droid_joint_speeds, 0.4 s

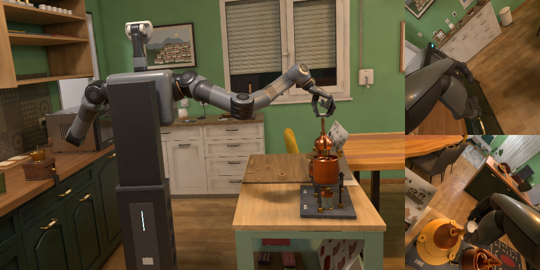R joints -48 52 62 100 40 -87 57, 118 -802 1178, -2 2 -100, -10 -99 -2, 26, tips 16 24 123, 25 66 124, 6 67 124, -14 43 56. L joints 10 38 10 126 39 -97 13, 521 351 1166, 0 0 -100, -100 9 0, 17, tips 17 -23 108, 26 -69 109, 6 -44 75, -13 -40 67. Torso joints 810. Base. Camera -1628 -485 1464, 97 13 -20, 12 -99 -8

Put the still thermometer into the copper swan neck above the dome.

[0.00, 0.00, 0.00, 0.00, 0.00, 0.00, 0.00, 0.71, -0.006, -0.077, 0.025, 0.003, 0.037, 0.010, 0.000, 0.051, 0.020, 0.000, 0.000, 0.000, 0.00, 0.00, 0.00, 0.00, 0.00, 0.00, 0.00, 0.82, 0.000, 0.000, 0.000, 0.000, 0.000, 0.000, 0.000, 0.000, 0.000, 0.000, 0.000, 0.000, 0.000, 0.000, 0.000, 0.000]
